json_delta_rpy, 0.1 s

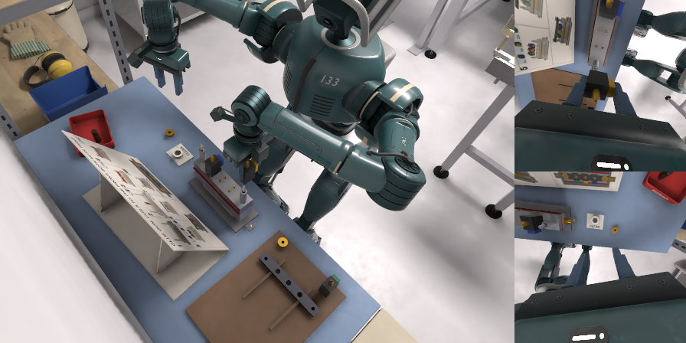R 404 -233 269, 1 0 -100, 34 -94 1, 44. L 406 81 245, 0 1 -100, -100 -1 0, 46. Base. Camera 759 438 984, -41 -38 -83, -74 67 6

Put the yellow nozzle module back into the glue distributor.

{"left": {"position": {"x": 2.1, "y": -19.7, "z": -7.4}, "grip": 0.36}}
